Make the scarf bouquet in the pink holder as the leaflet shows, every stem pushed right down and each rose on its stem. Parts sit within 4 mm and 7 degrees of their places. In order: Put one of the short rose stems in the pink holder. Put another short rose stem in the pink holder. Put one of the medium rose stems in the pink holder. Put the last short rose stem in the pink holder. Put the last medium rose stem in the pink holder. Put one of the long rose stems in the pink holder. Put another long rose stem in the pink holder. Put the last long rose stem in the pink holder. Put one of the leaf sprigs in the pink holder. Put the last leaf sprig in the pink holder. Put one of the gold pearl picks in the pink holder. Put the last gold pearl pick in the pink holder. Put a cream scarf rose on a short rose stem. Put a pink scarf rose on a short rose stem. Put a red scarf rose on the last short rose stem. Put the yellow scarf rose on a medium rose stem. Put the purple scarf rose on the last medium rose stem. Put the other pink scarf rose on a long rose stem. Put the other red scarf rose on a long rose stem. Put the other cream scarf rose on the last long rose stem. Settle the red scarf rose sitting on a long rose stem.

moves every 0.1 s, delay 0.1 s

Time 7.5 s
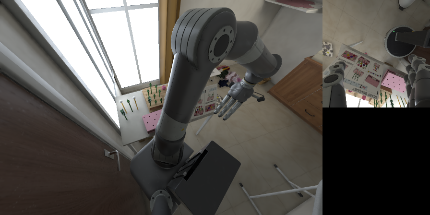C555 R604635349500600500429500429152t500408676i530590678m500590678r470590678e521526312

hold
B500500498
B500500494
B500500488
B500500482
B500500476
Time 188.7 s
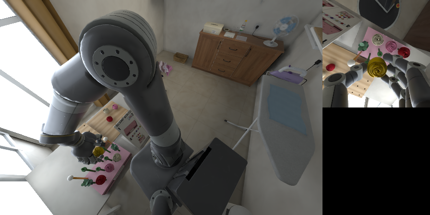C555 R412662283500600500490500400049t500466675i530525677m500538679r470524677e481525297

R501520498
R501510500
R500504500
hold
hold
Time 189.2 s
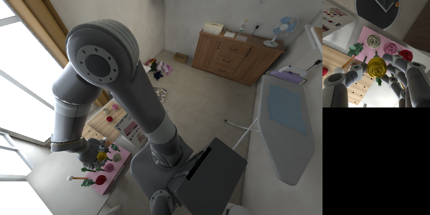C555 R412670282500600499490499400049t500466675i530524677m500538679r470523677e475527300

hold
hold
R500502500
R499505500
R499506500
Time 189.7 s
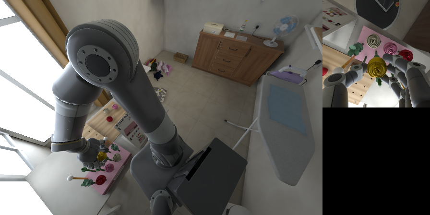C555 R411670282500600499490499400049t500466675i530524677m500538679r470523677e474528300

R499505501
R500505501
R500505500
R500506499
R500506500
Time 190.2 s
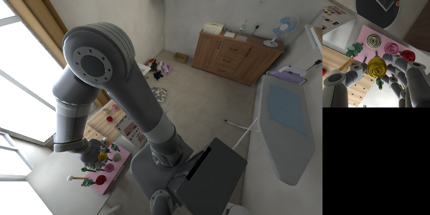C555 R411674282500600499490499400049t500466675i530524677m500538679r470523677e472529302

R501505501
R502504501
R502505500
R502505500
R501505500
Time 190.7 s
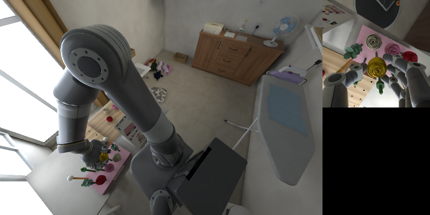C555 R412677282500600499490499400049t500466675i530524677m500538679r470523677e470530302

R500505500
R500505500
R500503501
hold
hold
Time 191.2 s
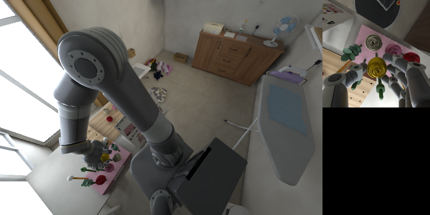C555 R412679282500600499490499400049t500466675i530524677m500538679r470523677e468531303

hold
Rt500506499i500499500m500491498r500498499
Rt500502500i500499500m500497500r500499500
Rt500499500i500501500m500501500r500501500
Rt500498500i500502500m500502500r500503500
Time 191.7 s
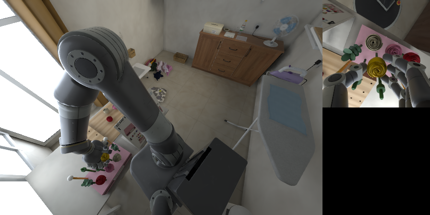C555 R412679282500600499490499400052t500464676i530525677m500539679r470524677e468531303

Rt500497500i500504500m500503500r500504500
Rt500496500i500505500m500504500r500505500
Rt500491500i500515501m500509500r500516501
Rt500493500i500514501m500505500
Ri500511501m500501500r500512501
Rm500496499
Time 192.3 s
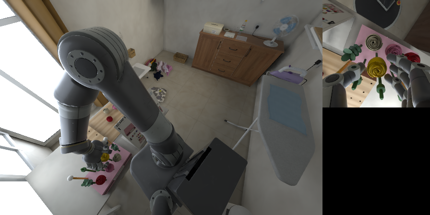C555 R412679283500600499490499400066t500457676i530539678m500547679r470539678e468531303

hold
Ri500501500
Ri500501500
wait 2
R500494500t500491500i500508500m500507500r500508500
R500485500i500509500m500508500
R501473501i500507500r500507500
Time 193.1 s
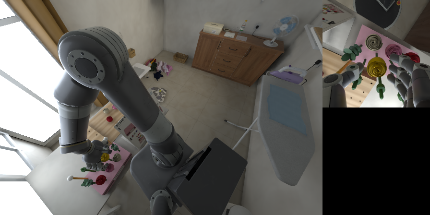C555 R412677282500600499490499400070t500453676i530545678m500546678r470545678e471529302

R500464502m500503500
R498458509
R497457518
R495466531
R493479542
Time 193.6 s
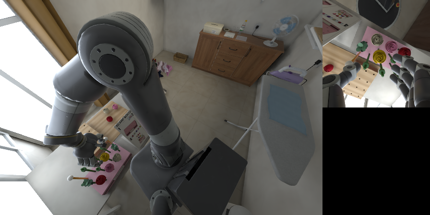C555 R411656288499600499491499400079t500448676i530550678m500550678r470550678e487523295

R492493549
R492504550500501499500
R493511549
R493514549
R495516549
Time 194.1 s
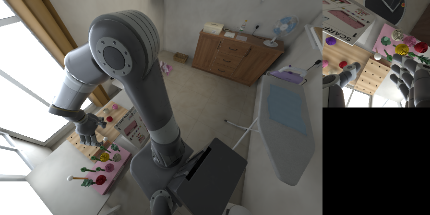C555 R407656315500600498490498401080t500447676i530550678m500550678r470550678e483527307

R498516549
R501517548
R504517547501501501500
R508518547
R511518546
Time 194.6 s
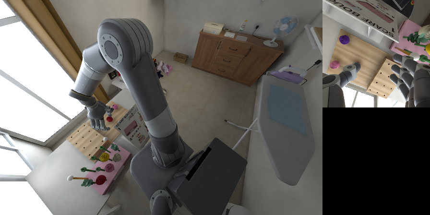C555 R407665341500600498489498401080t500447676i530550678m500550678r470550678e479534323

R514518545
R517519543
R520521542
R521524540501501500500
R519529536
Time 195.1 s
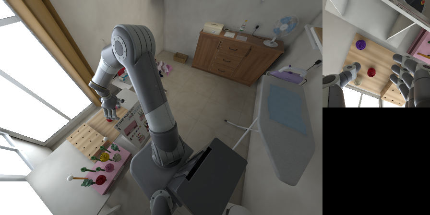C555 R416677366500600498489498401080t500447676i530550678m500550678r470550678e481541336

R516535531
R513540524
R510543516
R505540509
R501533503
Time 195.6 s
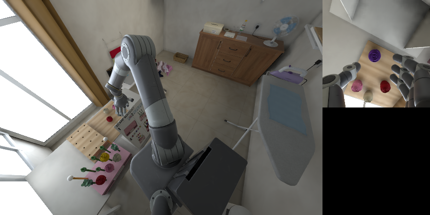C555 R423698380500600498488498401080t500447676i530550678m500550678r470550678e477555350

R500521500
R500511499
hold
hold
hold
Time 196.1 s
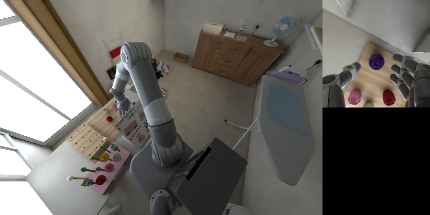C555 R423706380500600499488499401080t500447676i530550678m500550678r470550678e475558352

R499507500t500508500i500492500m500492500r500492500
R498513501t500512500i500488500m500488500r500488500
R498517501t500512500i500488500m500488500r500488500
R499517501t500512500i500488500m500488500r500488500
R500514500t500512500i500488500m500488500r500487500
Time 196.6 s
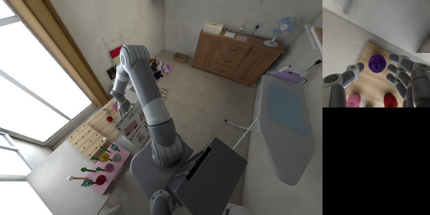C555 R422713380500600499488499401056t500459676i530537678m500538678r470538679e472563354

R500510501t500512500i500488500m500498500r500487500
Rt500499500i500488500m500502500r500487500
Ri500488500r500488500
Rt500504499i500501499m500494499r500500499
R500501499t500510498i500503499m500492499r500502499
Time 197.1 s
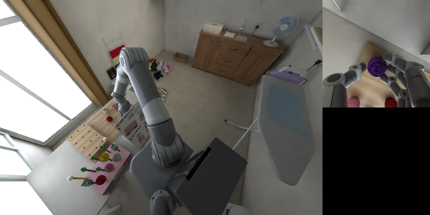C555 R423716381500600499488499401053t500462676i530523678m500538678r470520678e471565355

Rt500514497i500503499r500502498
Rt500512497i500499499
R500499500i500497499m500491498
R500493500t500509498i500496499m500489498r500499500
R500485499
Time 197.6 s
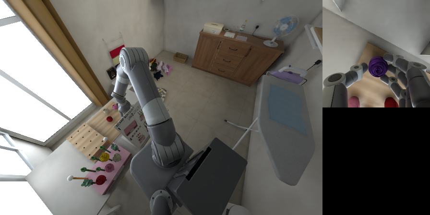C555 R423715381500600499488499401050t500466675i530526678m500539679r470523677e472564355

R499471497
R497460494500499500500
R494454488500496500500
R490453481500493500500
R486457473500491499500
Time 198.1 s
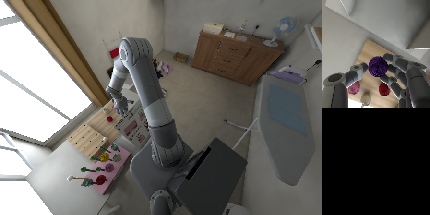C555 R420693375499600500494500400050t500466675i530526677m500539679r470522677e478550345

R483461468499489499500
R480466463499488500500
R479471460499487500500
R479475458499486499500
R479477456499486499500
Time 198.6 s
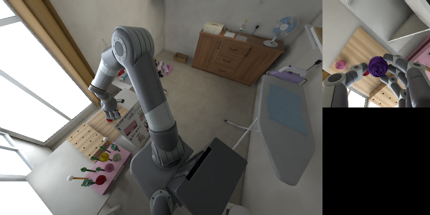C555 R409675355500600500518500402050t500466675i530526677m500539679r470522677e479539332

R480478455500485500500
R483478454500485500500
R486478453499485500500
R489478452499484500500
R492478452499484500500
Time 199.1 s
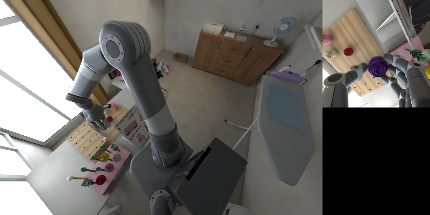C555 R401663329500600500545500411050t500466675i530526677m500539679r470522677e478533320

R494479451499484499500
R497480451499485499500
R499480451499485500500
R501480450499485500500
R503481449499486500500
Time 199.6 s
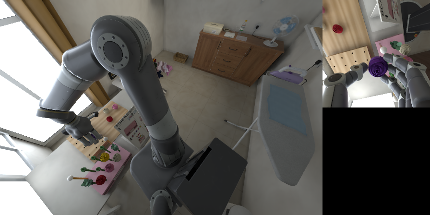C555 R400651301501600500570499428050t500466675i530526677m500539679r470522677e481527308

R504485450500488500500
R505489449500489499500
R505499449499489499500
R504512452499491500500
R503528463499494500500
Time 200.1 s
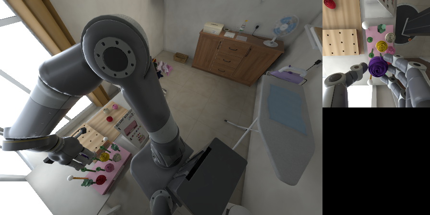C555 R402649273501600500583499445050t500466675i530526677m500539679r470522677e480526301

R502540476499496500500
R501542488
R500537497
R500524500
R501513501
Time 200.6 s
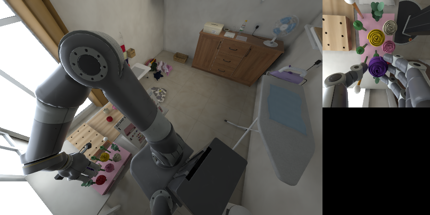C555 R403668266502600500585498448050t500466675i530526677m500539679r470522677e465533305

R501505501
hold
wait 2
R500500500
R499502500
R499505500
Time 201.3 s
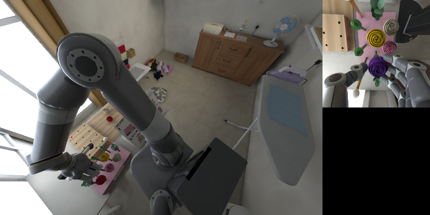C555 R403670266501600499585499448050t500466675i530526677m500539679r470522677e463534305

R499506501
R499505501
R500505500
R500505500
R500505500
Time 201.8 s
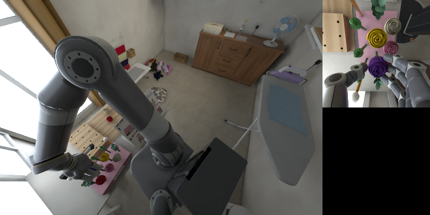C555 R402673266501600499585499448050t500466675i530526677m500539679r470522677e461535306

R500505500
R500506500
R500506500
R500505500
R500505500
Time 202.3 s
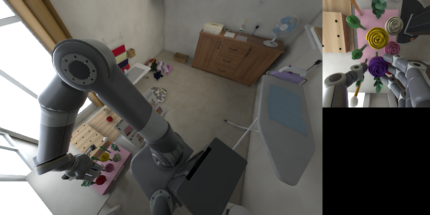C555 R402676266501600499585499448050t500466675i530526677m500539679r470522677e459537306

R500505500
R500505500
R500505500
hold
hold
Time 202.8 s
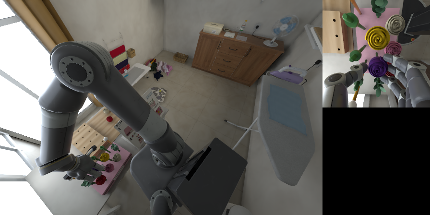C555 R402679266501600499585499448049t500466675i530526677m500539678r470522677e457538306

R500500500
hold
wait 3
Rt500508499m500488497
R500500501t500504500i500498500m500494499
Rt500501500i500501500m500500501
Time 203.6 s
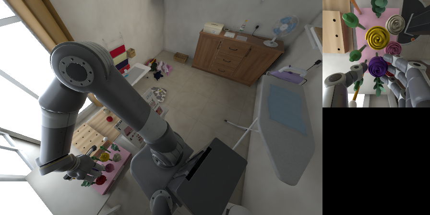C555 R402679266501600499585499448050t500465676i530525677m500538678r470522677e457538306

Rt500499499i500502500m500502500r500502500
Rt500498499i500503500m500503500r500504500
Rt500496500i500504500m500504500r500505500
Rt500492500i500513500m500508500r500513501
Rt500492500i500514500r500516501
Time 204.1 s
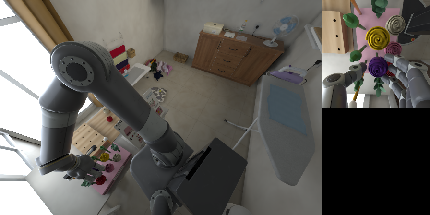C555 R402679267501600499585499448059t500461676i530531678m500544679r470528677e457538306

Rt500494500m500502499r500514501
Rm500497499
Rm500495499r500504500
hold
Rm500498500
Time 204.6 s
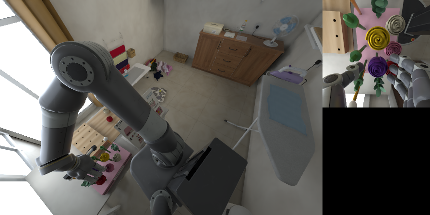C555 R402679267501600499585499448064t500456676i530542678m500543678r470542678e457538306

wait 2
R500493500t500491500i500508500m500508500r500508500
R500484500
R500471501
R500461504
R499457513500502499500
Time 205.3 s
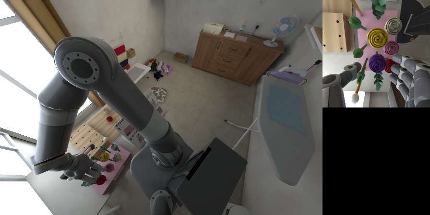C555 R402669267501600499585499448079t500448676i530549678m500550678r470549678e466532305

R498458524500504499500
R496469538500506500500
R495482548500508500500
R495495552500509499500
R494503553500511499500
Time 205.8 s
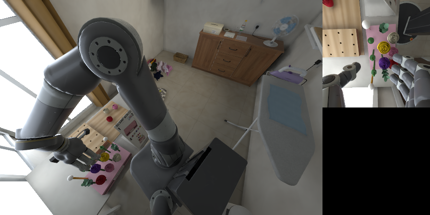C555 R400652285500600499579499439080t500447676i530550678m500550678r470550678e479528307

R494509553500512500500
R494511552501512500500
R495513552501513500500
R494513551501514500500
R495513551501514500500
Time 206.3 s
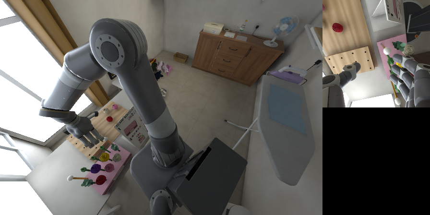C555 R397658315501600499563498422080t500447676i530550678m500550678r470550678e476533318

R495513552501514501500
R494514552501514501500
R494514551501514500500
R494513551501515500500
R495513551501515501500
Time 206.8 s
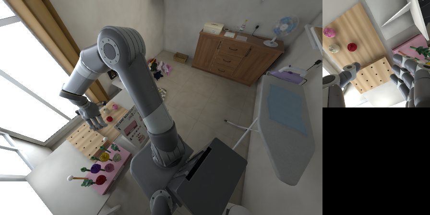C555 R393666343501600499539499408080t500447676i530550678m500550678r470550678e472541330

R495513551501514501500
R495514551501514500500
R494514551501513500500
R494515551501512501500
R495517550501512501500
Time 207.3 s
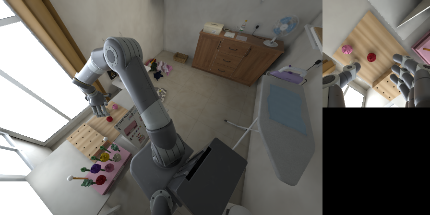C555 R390673372501600499513499401080t500447676i530550678m500550678r470550678e467553343

R495520549501512500500
R494525546501510500500
R495530542501509501500
R496536537501508501500
R497540529501506501500
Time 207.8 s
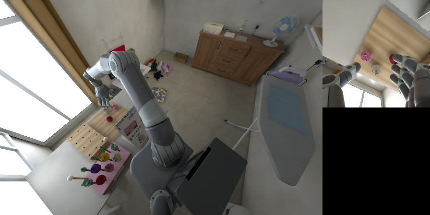C555 R387687397501600499492499400080t500447676i530550678m500550678r470550678e460573354

R497540517
R498535507
R499523502
R500513500
R500505499501500500500
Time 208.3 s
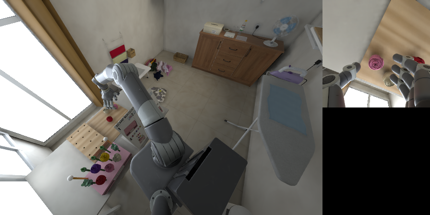C555 R386705404500600499489499401080t500447676i530550678m500550678r470550678e456585358

hold
hold
hold
R497500501500495501500
R495500502500490501500
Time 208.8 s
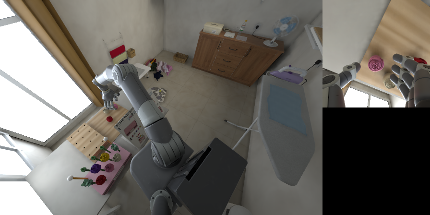C555 R386706404500600500490500401080t500447676i530550678m500550678r470550678e456585358

R495500503500489500500
R496500502500490500500
R497500501500494500500
hold
hold
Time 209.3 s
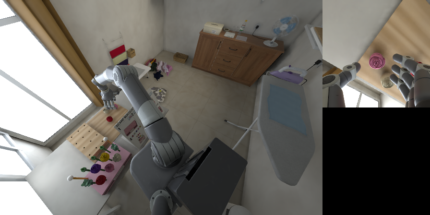C555 R384706405500600500506500400080t500447676i530550678m500550678r470550678e455587358

hold
R500506500t500509500i500492500m500491500r500492500
R501513500t500512500i500488500m500488500r500488500
R501518501t500512500i500488500m500488500r500488500
R500519501t500512500i500488500m500488500r500488500
R500515500t500512500i500488500m500488500r500488500
